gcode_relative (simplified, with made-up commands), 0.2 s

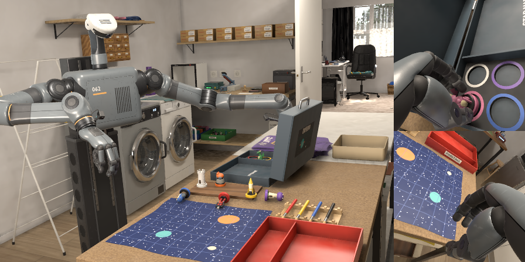R 562 -297 183, 1 -1 -100, 99 16 1, 34, tips 17 21 124, 26 72 125, 6 72 125, -13 40 67. L 519 608 46, 1 1 -100, -86 51 -1, 27, tips 18 -24 124, 25 -67 125, 6 -68 124, -14 -42 56. Base. Camera 1761 -885 546, -77 61 -19, 63 78 -5

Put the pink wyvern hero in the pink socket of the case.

T1 G91 G1 X0.0 Y0.0 Z0.0 A0.0 B0.0 C0.0 S34.1
T2 G91 G1 X-0.4 Y0.2 Z-0.3 A0.0 B0.0 C0.0 S33.2
T2 M100 (thumb) 0.3 4.3 0.0
T2 M100 (index) 0.6 -5.3 0.2
T2 M100 (middle) 0.0 -4.8 0.0
T2 M100 (ring) -0.1 0.2 1.7
